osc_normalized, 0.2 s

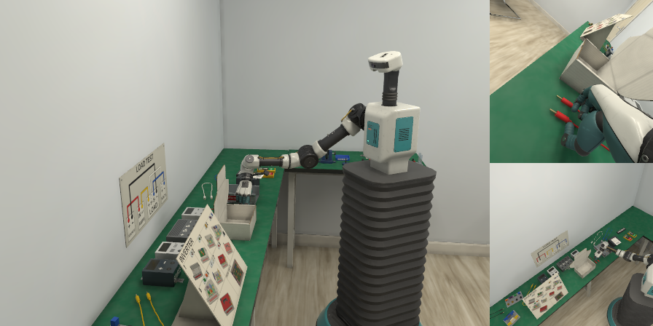R 546 -354 20, 5 7 -100, 51 86 9, 11, tips 17 28 106, 18 65 108, 6 43 75, -10 40 66, -22 39 60. Base. Camera 1325 1625 920, -35 -89 -30, -93 37 -1

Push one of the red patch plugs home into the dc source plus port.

[-0.019, 0.005, -0.079, 0.009, -0.005, 0.007, 0.77, 0.000, 0.000, 0.000, 0.000, 0.000, 0.000, 0.000, 0.000, 0.000, 0.000, 0.000, 0.000, 0.000, 0.000, 0.000, 0.000, 0.000, 0.000]
